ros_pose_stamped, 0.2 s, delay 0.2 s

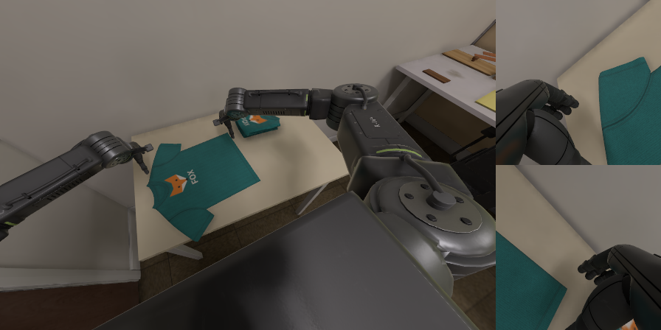R 600 -176 100, -3 0 -100, 100 5 -3, 81, tips 13 -9 104, 18 88 105, 3 88 105, -10 88 102, -24 86 87. L 581 155 101, -3 0 -100, -100 -6 3, 81, tips 13 9 104, 18 -88 105, 3 -88 105, -10 -88 102, -24 -86 87. Base. Camera 117 -31 599, 48 -24 -84, -44 -90 0
right_pose: {position: {x: 0.5998, y: -0.1759, z: 0.0999}, orientation: {x: -0.688, y: -0.726, z: 0.010, w: 0.010}}
right_gripper: {position: 0.0806}
right_thumb: {thumb_x: 0.0127, thumb_y: -0.0091, thumb_z: 0.1037}
right_index: {index_x: 0.0177, index_y: 0.0877, index_z: 0.1047}
right_middle: {middle_x: 0.0034, middle_y: 0.0878, middle_z: 0.1052}
right_ring: {ring_x: -0.0105, ring_y: 0.0878, ring_z: 0.1023}
right_little: {little_x: -0.0236, little_y: 0.0864, little_z: 0.0866}
left_pose: {position: {x: 0.5813, y: 0.1547, z: 0.1006}, orientation: {x: 0.727, y: -0.687, z: -0.010, w: 0.009}}
left_gripper: {position: 0.0806}
left_thumb: {thumb_x: 0.0128, thumb_y: 0.0091, thumb_z: 0.1037}
left_index: {index_x: 0.0177, index_y: -0.0877, index_z: 0.1047}
left_middle: {middle_x: 0.0034, middle_y: -0.0878, middle_z: 0.1052}
left_ring: {ring_x: -0.0105, ring_y: -0.0880, ring_z: 0.1022}
left_little: {little_x: -0.0236, little_y: -0.0864, little_z: 0.0865}
base: {forward: 0.0000, left: 0.0000, turn_left: 0.000}

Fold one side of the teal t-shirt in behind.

right_pose: {position: {x: 0.5989, y: -0.1754, z: 0.0668}, orientation: {x: -0.688, y: -0.726, z: 0.004, w: 0.003}}
right_gripper: {position: 0.0671}
right_thumb: {thumb_x: 0.0128, thumb_y: -0.0002, thumb_z: 0.1045}
right_index: {index_x: 0.0176, index_y: 0.0794, index_z: 0.1052}
right_middle: {middle_x: 0.0034, middle_y: 0.0808, middle_z: 0.1053}
right_ring: {ring_x: -0.0105, ring_y: 0.0799, ring_z: 0.1022}
right_little: {little_x: -0.0236, little_y: 0.0826, little_z: 0.0884}
left_pose: {position: {x: 0.5806, y: 0.1543, z: 0.0674}, orientation: {x: 0.726, y: -0.687, z: -0.003, w: 0.003}}
left_gripper: {position: 0.0668}
left_thumb: {thumb_x: 0.0129, thumb_y: 0.0002, thumb_z: 0.1045}
left_index: {index_x: 0.0176, index_y: -0.0784, index_z: 0.1064}
left_middle: {middle_x: 0.0034, middle_y: -0.0808, middle_z: 0.1057}
left_ring: {ring_x: -0.0105, ring_y: -0.0799, ring_z: 0.1022}
left_little: {little_x: -0.0236, little_y: -0.0826, little_z: 0.0884}
base: {forward: -0.0002, left: 0.0002, turn_left: 0.000}
